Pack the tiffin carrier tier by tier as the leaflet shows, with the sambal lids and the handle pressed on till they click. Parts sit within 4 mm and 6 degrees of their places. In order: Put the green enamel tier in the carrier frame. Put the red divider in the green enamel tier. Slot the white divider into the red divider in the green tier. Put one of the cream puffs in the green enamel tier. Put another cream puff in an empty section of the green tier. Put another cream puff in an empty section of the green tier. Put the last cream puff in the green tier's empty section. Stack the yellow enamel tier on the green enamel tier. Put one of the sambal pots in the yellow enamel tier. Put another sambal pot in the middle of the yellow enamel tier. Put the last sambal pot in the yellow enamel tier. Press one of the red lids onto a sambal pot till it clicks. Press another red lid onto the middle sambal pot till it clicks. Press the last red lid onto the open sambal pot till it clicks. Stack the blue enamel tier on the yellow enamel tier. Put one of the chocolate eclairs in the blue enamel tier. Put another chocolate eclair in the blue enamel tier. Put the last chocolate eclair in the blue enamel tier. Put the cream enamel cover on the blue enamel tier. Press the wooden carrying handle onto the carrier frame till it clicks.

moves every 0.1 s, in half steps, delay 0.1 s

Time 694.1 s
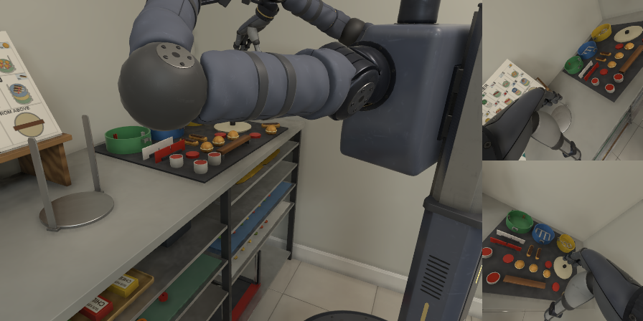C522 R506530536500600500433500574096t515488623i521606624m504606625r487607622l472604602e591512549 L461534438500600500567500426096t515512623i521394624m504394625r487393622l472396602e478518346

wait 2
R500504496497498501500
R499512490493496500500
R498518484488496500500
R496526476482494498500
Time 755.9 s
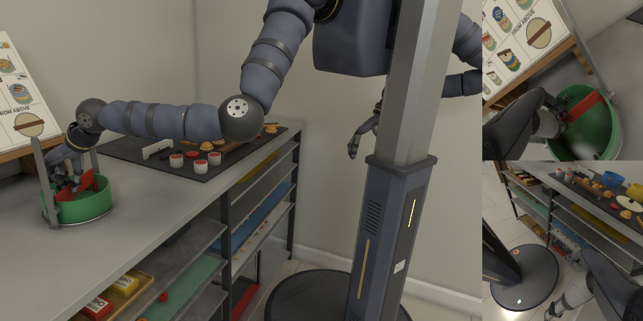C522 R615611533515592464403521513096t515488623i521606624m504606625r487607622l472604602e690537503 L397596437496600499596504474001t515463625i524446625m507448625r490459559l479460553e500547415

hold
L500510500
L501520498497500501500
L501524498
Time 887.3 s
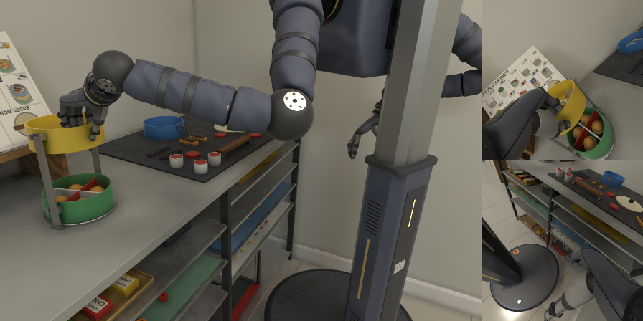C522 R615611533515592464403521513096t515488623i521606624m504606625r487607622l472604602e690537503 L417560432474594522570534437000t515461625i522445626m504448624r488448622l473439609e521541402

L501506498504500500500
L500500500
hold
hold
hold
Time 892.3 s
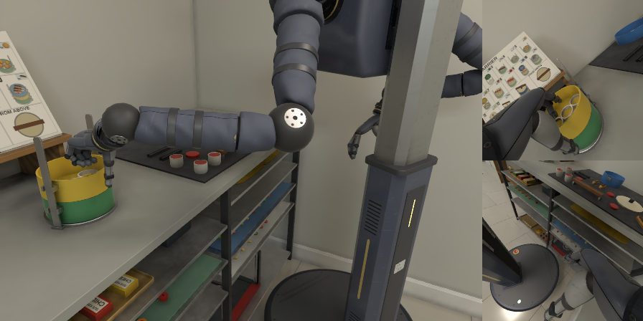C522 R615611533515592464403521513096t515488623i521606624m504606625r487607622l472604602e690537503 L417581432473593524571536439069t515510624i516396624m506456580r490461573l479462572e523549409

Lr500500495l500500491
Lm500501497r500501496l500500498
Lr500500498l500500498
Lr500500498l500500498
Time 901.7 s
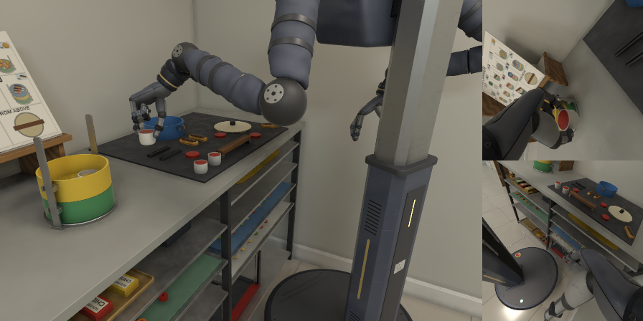C522 R615594533515592464403521513096t515488623i521606624m504606625r487607622l472604602e690519503 L436571465490594468595499468023t515480624i515427625m506456565r490459557l478459552e521539419

L436502415499498502500e482468462
L430502421
L424502427
L419502433
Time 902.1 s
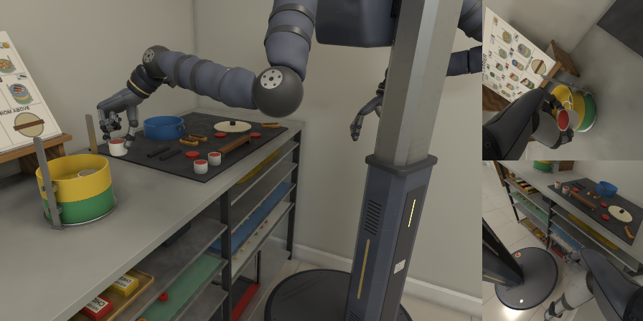C522 R615593533515592464403521513096t515488623i521606624m504606625r487607622l472604602e690519503 L422571448490594468595499469023t515480624i515427625m506456565r490459557l478459552e517532411

L416506438
L415516443
L420526446
L439540458
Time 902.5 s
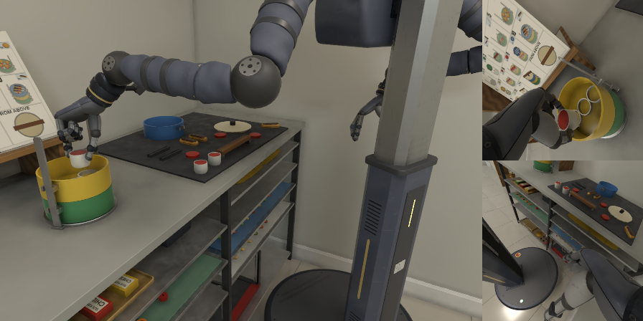C522 R615593533515592464403521513096t515488623i521606624m504606625r487607622l472604602e690519503 L402575433490594468595499469023t515480624i515427625m506456565r490459557l478459552e504527410

L459548471
L479544484
L493532496
L502518501
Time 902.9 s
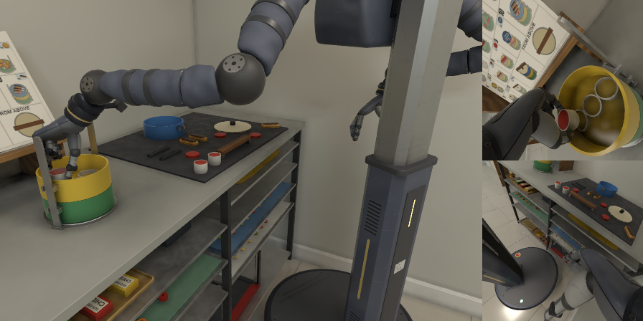C522 R615593533515592464403521513096t515488623i521606624m504606625r487607622l472604602e690519503 L396583429490594468595500469023t515480624i515427625m506456565r490459557l478459552e499527413

hold
hold
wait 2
L500502500
L502506501
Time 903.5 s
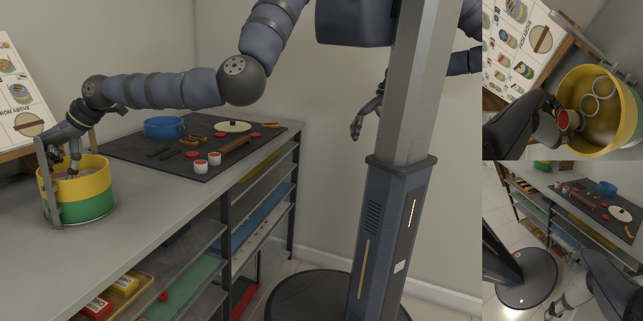C522 R615593533515592464403521513096t515488623i521606624m504606625r487607622l472604602e690519503 L396584429490594467595500469023t515480624i515427625m506456565r490459557l478459552e500528413

L502508501
L500510500
L500508500
L500508500t501493499r500499500
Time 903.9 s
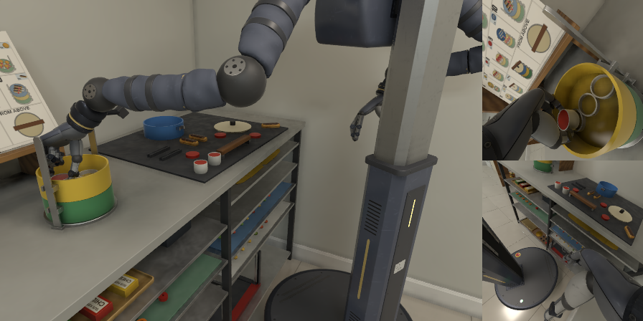C522 R615593533515592464403521513096t515488623i521606624m504606625r487607622l472604602e690519503 L397586429490594467595500469023t515480624i515427625m506456565r490459557l478459552e500528414

L500508500
L500510500
L500508500
L500506500
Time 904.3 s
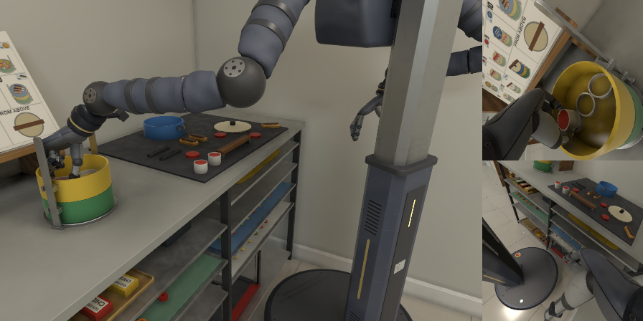C522 R615593533515592464403521513096t515488623i521606624m504606625r487607622l472604602e690519503 L397588429490594467595500469023t515480624i515427625m506456565r490458557l478459552e500529415

L500504500
hold
hold
hold
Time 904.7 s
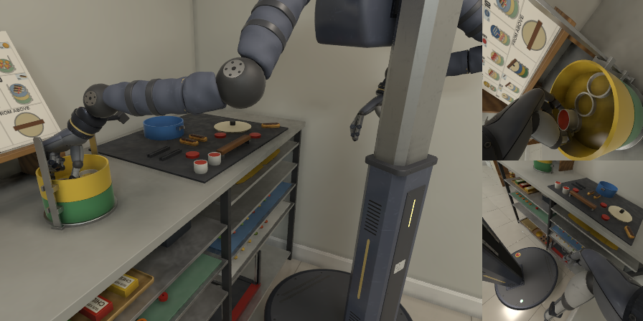C522 R615593533515592464403521513096t515488623i521606624m504606625r487607622l472604602e690519503 L396589429490594467595500469023t515480624i515427625m506456565r490458557l478459552e500529415

L503500499t500497500i500504500
Lt501500500i500501500
L500500500t500501500i500499500
Lt500503500i500497500
Lt500503500i500497500
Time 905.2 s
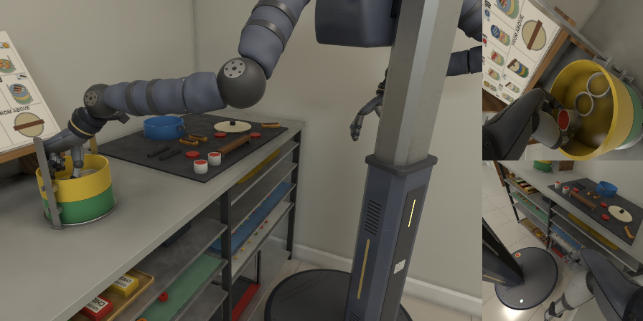C522 R615594533515592464403521513096t515488623i521606624m504606625r487607622l472604602e690519503 L397589429490594467595500469026t516482624i515425625m506456565r490458557l478459552e500529415

hold
L500500500m500501504r500501502l500501502
Lt500501500i500499500m500500506r500503503l500501504
L502490501m500500506r500501506l500501503
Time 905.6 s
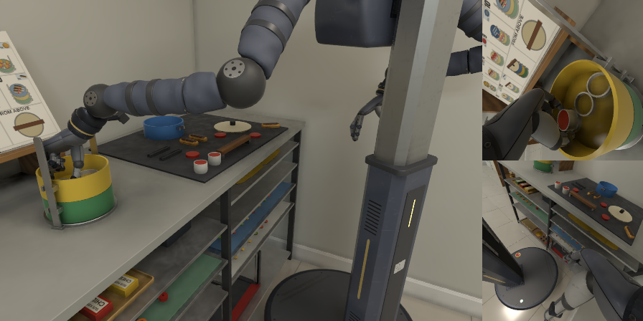C522 R615593533515592464403521513096t515488623i521606624m504606625r487607622l472604602e690519503 L397589429490594467595500469029t515484624i515423625m506456567r490459559l478460553e500529415

L503474502502502501500i500499500m500500505r500500505l501502503
L511454509503504499500l501501503
L525438521504508498500m500500502r500500502
L544440538506514499500t500503500i500496500r500500502
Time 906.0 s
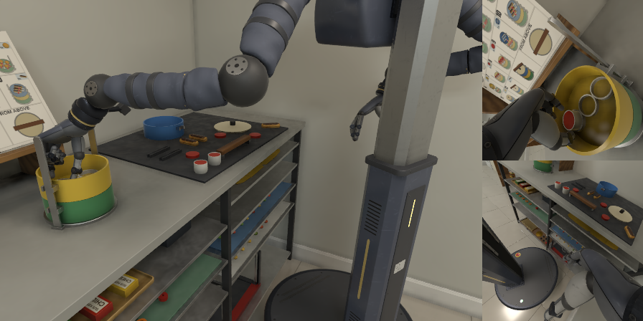C522 R615593533515592464403521513096t515488623i521606624m504606625r487607622l472604602e690519503 L398582430489594469594500467030t515484625i515423625m506456573r490460564l479461557e501528413

L564454556508522495500m500500501l500500502
L578472567510526495500
L582488572510528495500
L585502571510528492500t500501500
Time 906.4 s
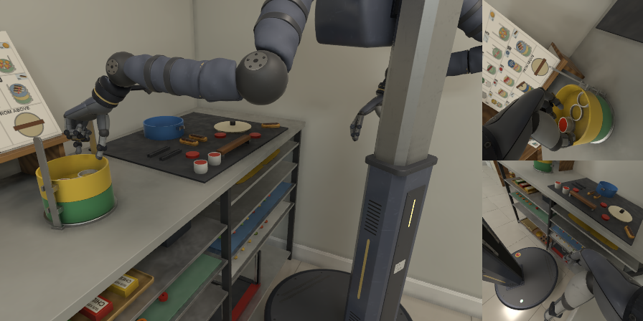C522 R615594533515592464403521513096t515488623i521606624m504606625r487607622l472604602e690519503 L414573445486596477587501450034t515487624i515419625m506456574r490460566l478461560e512525405

L584512573510528492500e534492484
L582516572510528492500
L582518572510528492500
L581518574511528490500
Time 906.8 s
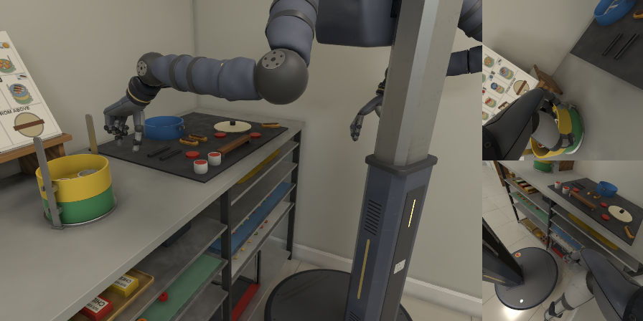C522 R615593533515592464403521513096t515488623i521606624m504606625r487607622l472604602e690519503 L432576461488598486575500433035t515487625i515419625m506456574r490460566l478461560e519524402

L581518574509528489500
L582516572508528491500
L582518572508526491500
L580522571507526490500
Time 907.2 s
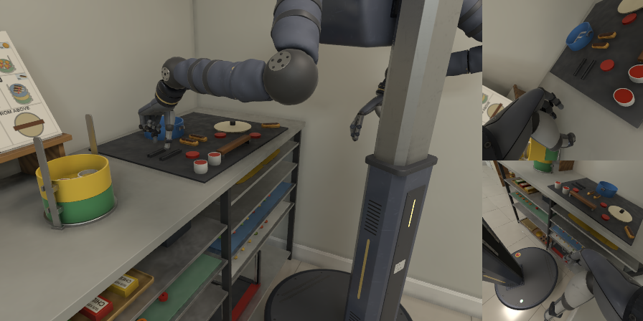C522 R615593533515592464403521513096t515488623i521606624m504606625r487607622l472604602e690519503 L450580476492600494560500420035t515487625i515419625m506456574r490460566l478461560e522525402

L578524572507528490500
L572526566507526490500
L561528556505522492500
L545530541504516493500
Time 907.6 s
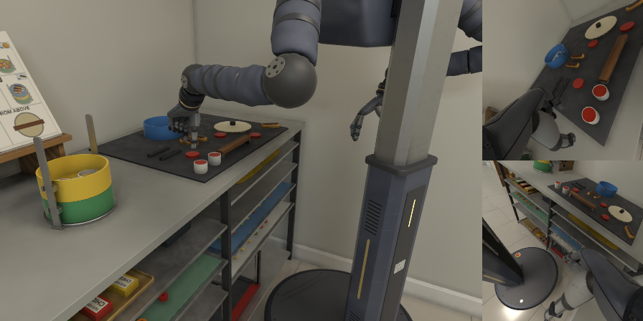C522 R615594533515592464403521513096t515488623i521606624m504606625r487607622l472604602e690519503 L464585489498600499545500411035t515487625i515419625m506456574r490460566l478461560e521526404

L527528525503508495500
L511520512
L505510503
L500502500500502500500
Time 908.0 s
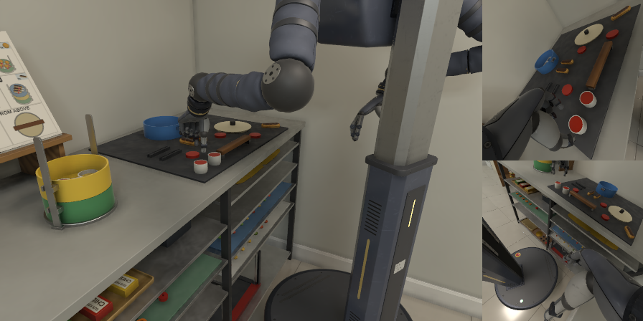C522 R615594533515592464403521513096t515488623i521606624m504606625r487607622l472604602e690519503 L469590494500600500540500409035t515487625i515419625m506456574r490460566l478461560e521529406

hold
L500500500500500500500
hold
hold
hold
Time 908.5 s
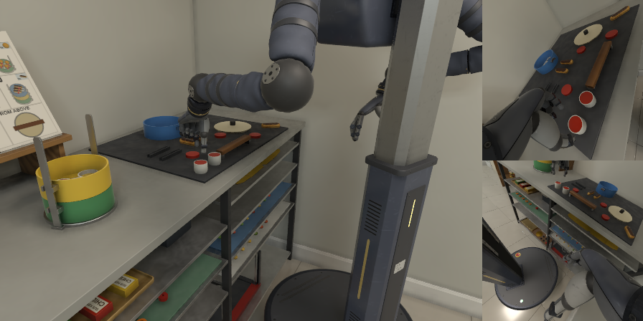C522 R615594533515592464403521513096t515488623i521606624m504606625r487607622l472604602e690519503 L469590494500600500540500408035t515487625i515419625m506456574r490460566l478461560e521529406

L500516500
L500534500
L500548500e510516514
L500554500499500502500
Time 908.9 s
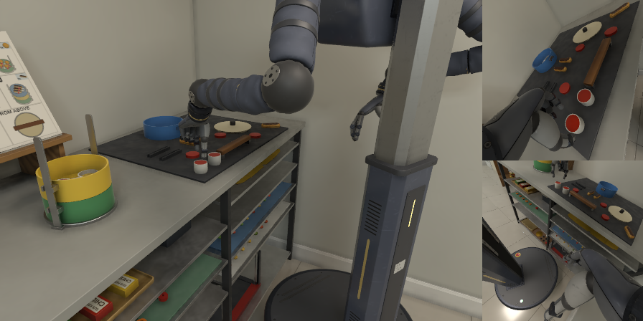C522 R615593533515592464403521513096t515488623i521606624m504606625r487607622l472604602e690519503 L469596494500600500540500408035t515487625i515419625m506456574r490460566l478461560e521531408

L501546498
L500532500
L500516500
hold
